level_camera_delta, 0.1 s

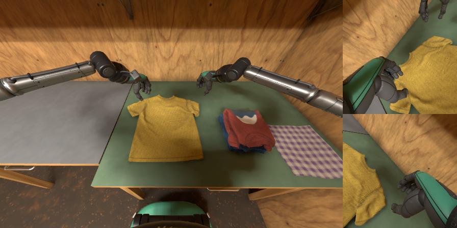R 163 358 504, -8 98 17, -36 -19 91, 39, tips 15 20 124, 21 74 126, 4 74 126, -13 74 121, -27 76 109. L -128 339 434, 8 100 4, -46 7 -89, 35, tips 15 -22 125, 21 -72 125, 4 -72 125, -12 -73 121, -28 -74 110. Base. Head 0 40. Camera 1293, 0 74 68, 100 0 0

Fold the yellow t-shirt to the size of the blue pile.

R500506498495486497501t500500500i500500500m500500500r500500500l500500500 L528505470499513502499t500500500i500500500m500500500r500500500l500500500 B500500500
